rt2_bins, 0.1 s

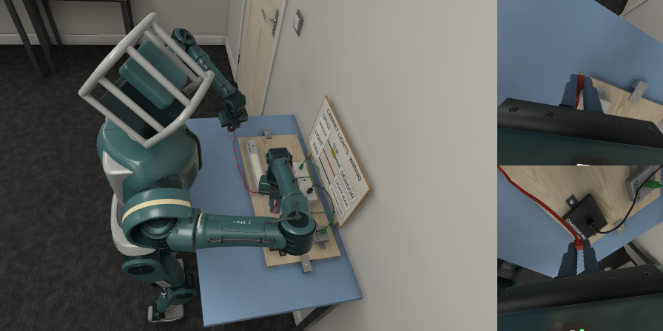R 410 -83 158, 6 -32 -95, 90 -39 19, 12. L 338 364 90, 5 27 -96, 98 17 10, 12. Base. Camera 87 -602 1129, 22 58 -79, 97 -19 13

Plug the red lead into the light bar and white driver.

0 139 137 133 138 120 121 255 133 125 132 115 125 131 255 128 128 128
